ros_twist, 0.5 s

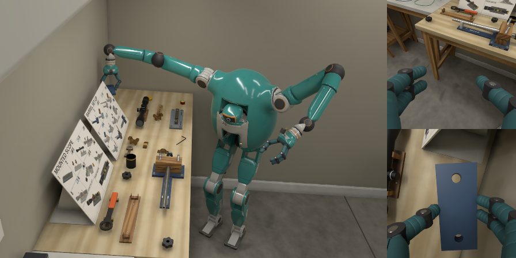R 271 -768 169, 14 14 -98, 72 -69 0, 50, tips 0 -25 145, 12 42 147, -12 42 146. L 449 322 204, 68 -47 -57, -58 -82 -2, 71, tips 0 45 145, 12 -44 147, -12 -44 146. Base. Camera 1953 706 1186, -77 -40 -50, -50 86 7

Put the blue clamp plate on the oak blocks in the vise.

right_twist: {linear: {x: 0.072, y: 0.172, z: 0.001}, angular: {x: 0.00, y: -0.01, z: 1.52}}
right_gripper: {position: 0.035}
right_thumb: {thumb_x: 0.000, thumb_y: 0.000, thumb_z: 0.000}
right_index: {index_x: 0.000, index_y: 0.000, index_z: 0.000}
right_middle: {middle_x: 0.000, middle_y: 0.000, middle_z: 0.000}
left_twist: {linear: {x: 0.000, y: 0.000, z: 0.000}, angular: {x: 0.00, y: 0.00, z: 0.00}}
left_gripper: {position: 0.072}
left_thumb: {thumb_x: 0.000, thumb_y: 0.000, thumb_z: 0.000}
left_index: {index_x: 0.000, index_y: 0.000, index_z: 0.000}
left_middle: {middle_x: 0.000, middle_y: 0.000, middle_z: 0.000}
cmd_vel: {linear: {x: 0.000, y: 0.000}, angular: {z: 0.000}}
